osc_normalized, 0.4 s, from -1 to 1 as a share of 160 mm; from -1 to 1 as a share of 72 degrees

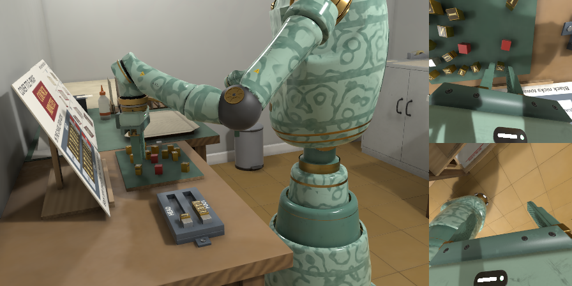R 250 -442 745, 0 1 -100, -1 -100 -1, 110. L 503 252 876, 0 0 -100, 0 100 0, 26. Base. Camera 270 1151 1181, 5 -95 -29, -100 -3 -5

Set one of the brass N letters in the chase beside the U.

[0.000, 0.000, 0.000, 0.000, 0.000, 0.000, -1.00, 0.000, 0.010, -0.061, 0.001, 0.000, -0.004, 0.53, 0.000, 0.000, 0.000]
